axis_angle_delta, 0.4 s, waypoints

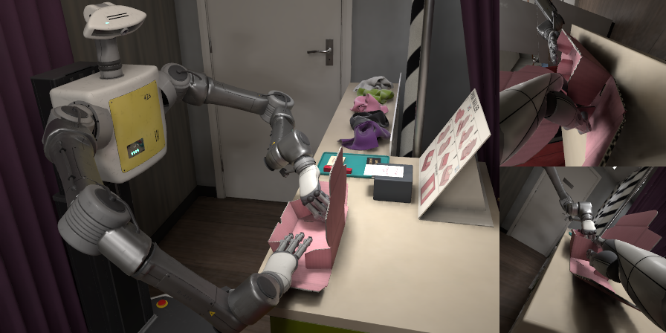R 634 -183 844, 0 55 -84, 0 84 55, 40, tips 30 104 101, 29 155 104, 5 166 110, -19 157 105. L 663 91 874, 66 7 -75, -11 99 0, 0, tips 18 -43 122, 21 -56 122, 7 -48 68, -11 -47 60. Base. Camera 995 -1055 1581, -41 81 -41, 91 42 -7

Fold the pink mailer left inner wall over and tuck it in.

right position: 1.4 0.5 -1.0; rotation: -0.90 0.04 -0.44 0.2; gripper: 4.0; thumb: 0.0 0.0 0.0; index: 0.0 0.0 0.0; middle: 0.0 0.0 0.0; ring: 0.0 0.0 0.0
left position: 0.1 0.1 -0.9; rotation: 0.54 0.80 0.24 0.5; gripper: 0.0; thumb: 0.2 -1.6 -0.7; index: 0.2 1.2 -0.7; middle: 0.0 0.1 0.1; ring: -0.1 0.1 0.0
base: 0.0 0.0 0.0
